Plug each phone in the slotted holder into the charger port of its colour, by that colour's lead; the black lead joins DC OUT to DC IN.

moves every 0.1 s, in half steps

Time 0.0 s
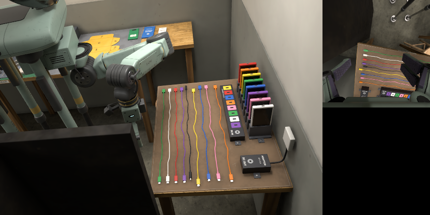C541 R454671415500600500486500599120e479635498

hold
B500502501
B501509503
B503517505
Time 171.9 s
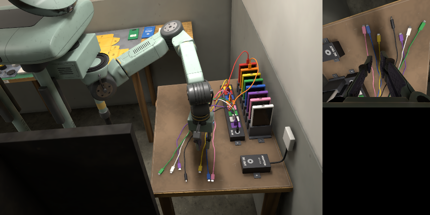C541 R509701418501600500404501529020e494631508

R481552485497492504500
R485538490497494504500
R493518495
hold
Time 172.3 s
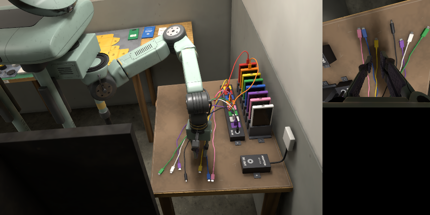C541 R507708416499600498403500526020e496635506

hold
R500498500
hold
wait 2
R496518484502496499500
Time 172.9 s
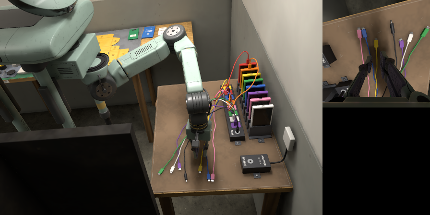C541 R507708416500600498403500526020e496635506

R491536471504494498500
R492544473
R496542484502498499500
R498534492500498500500
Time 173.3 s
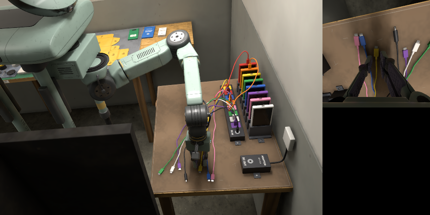C541 R505717411500600501403500523020e499638500

R498526496
R500518500
R500510500
R500504500
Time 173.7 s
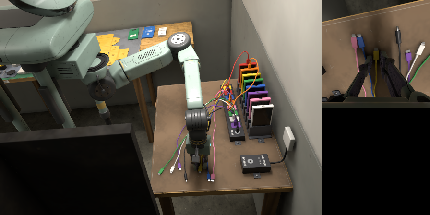C541 R505720411500600500403500523020e499640499

hold
R500500500500500500480
hold
hold
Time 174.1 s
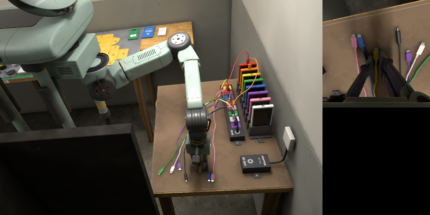C541 R505720411500600500403500523013e499640499

hold
hold
hold
hold
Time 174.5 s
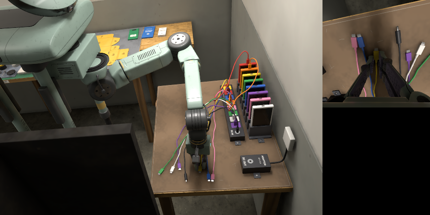C541 R505720411500600500403500523012e499640499

hold
hold
hold
R500476504508498498500
R505450509517496498500
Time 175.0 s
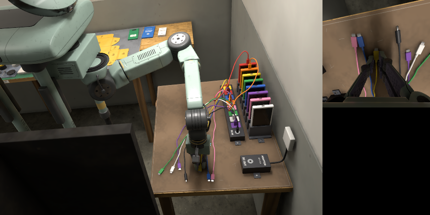C541 R505719411500600502402500522012e499639499

R518432513528494496500
R535434518534492495500
R558452519538492495500
R579474521538492495500
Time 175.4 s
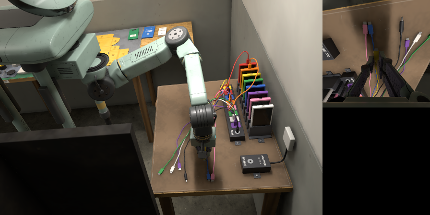C541 R512706415503597524401498517012e499629488

R594490522537492493500
R603496522537494493500
R603498522537494493500
R601502518537494493500
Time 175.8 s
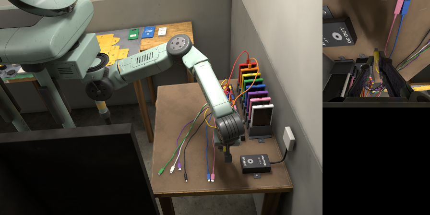C541 R533704419503587549401497511012e500631472

R591510512536494492500
R573520501535494493500
R544526492526496493500
R519528485518498495500
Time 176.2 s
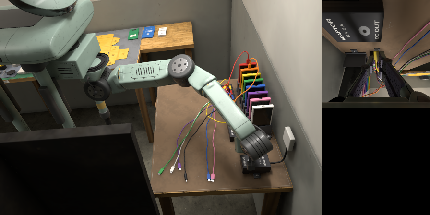C541 R548707420502573568400499505012e499640452

R505518484
R500508484500502500500
R501498486484502500500
R500496487469500501500
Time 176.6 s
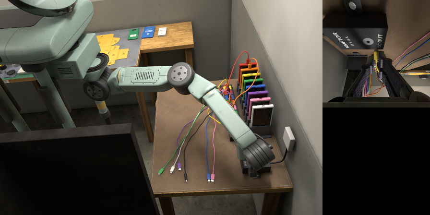C541 R548709417504573568400500505012e499642449

R499492489460500501500
R500492487458500502500
R499494485456500503500
R499496485456500503500
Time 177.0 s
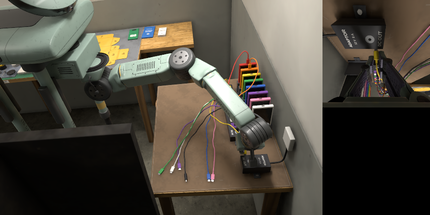C541 R548708416503589546400500505012e501637464

R499498485456500503500
R498500488461500503500
R499500489474500503500
R497500490487500500500
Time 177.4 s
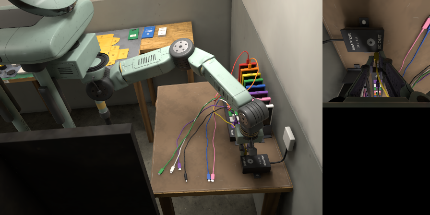C541 R548708415501597523400500505012e502636477

R497498495
R498494501
R498484505
R499476507
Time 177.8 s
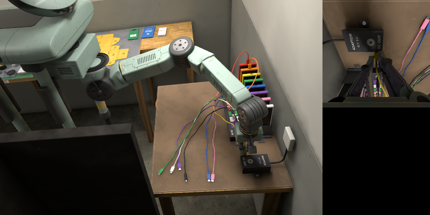C541 R548706415502598521400501505012e501635479

R500480504
R501492502501500502500
hold
hold
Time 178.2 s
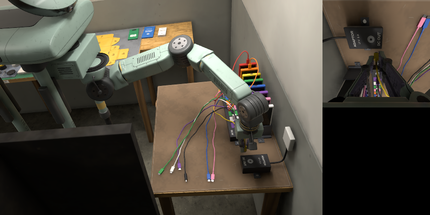C541 R548704416501598521400500505012e501634480

R499474507
R500444516502500499500
R498416526504500500500
R498404530507500501500
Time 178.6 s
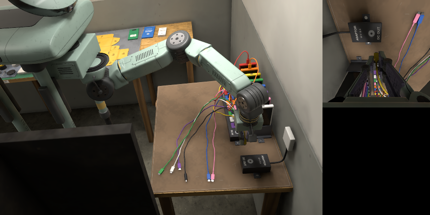C541 R548693419501597522400500505012e500629482

R500396538507500501500
R501400545507500501500
R508410561506500499500
R511422576506500499500
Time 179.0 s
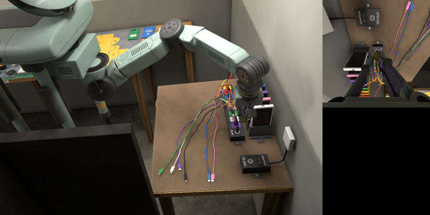C541 R549673428502596527400500505012e495618486

R515440592505500502500
R519454599505500502500
R523472606504500500500
R524482608504500500500
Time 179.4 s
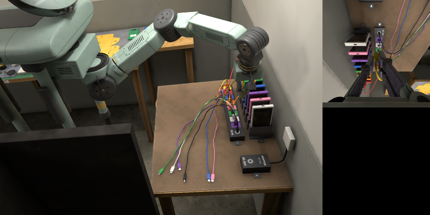C541 R553662449502596530400500505012e490613497

R524488608504500500500
R526490607504500500500
R528492610504500500500
R528496607504500500500
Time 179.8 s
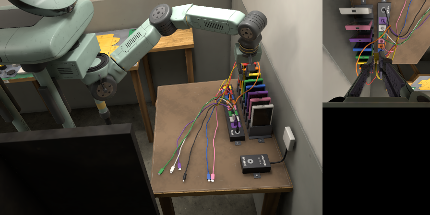C541 R558660472502595532400500506012e486613508

R532504606
R533514600
R534536584
R533552557502500499500
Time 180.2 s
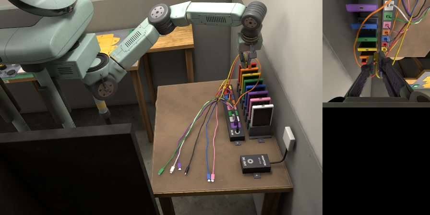C541 R565663492501595533400500505012e485616515

R535548531
R533530510
R528514501
R521506498
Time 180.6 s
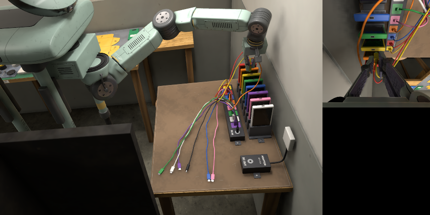C541 R571671496501594534400500505012e488621513

R513502500
hold
R500498500
hold
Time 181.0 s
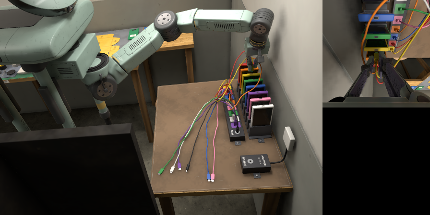C541 R573671496502594534400500505012e489622511

hold
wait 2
R500502500
R500508500
R501512502
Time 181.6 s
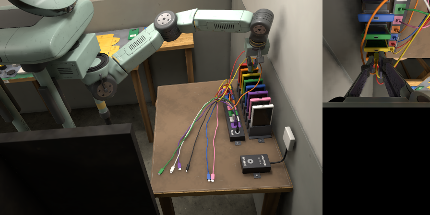C541 R573672496502594534400500505012e489622512

R501512502
R500512500
R499512498
R500512500
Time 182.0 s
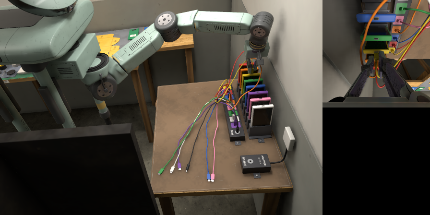C541 R573674496502594534400500505012e489623512

R500512500
R500516500
R500520500
R500524500
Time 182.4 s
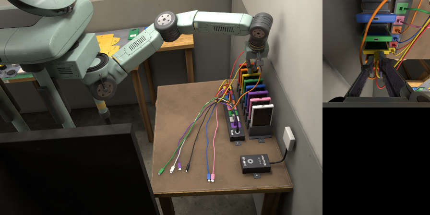C541 R573675497503594534400501505012e489623513

R500526500
R500528500
R501524502
R502502499
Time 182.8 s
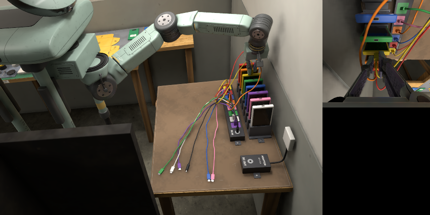C541 R573676497503594534400501505012e489624513

hold
hold
hold
hold
hold
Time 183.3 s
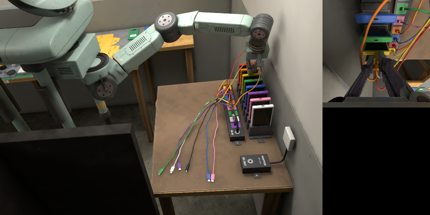C541 R573676496502594534400500505012e490624512

R500502500500500500510
R500504500500500500509
hold
hold
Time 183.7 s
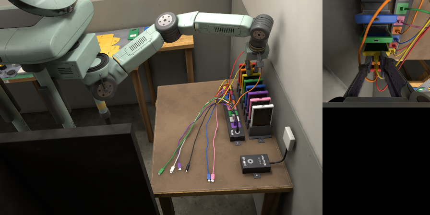C541 R573676497502594534400500505021e490624513

hold
hold
R498482479
R498460458
R498430449
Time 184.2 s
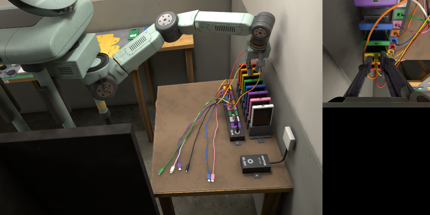C541 R573671491502594534400500505021e490622510

R492412452498500501500
R470424444496506502500
R447448431493514504500
R429474423491518505500
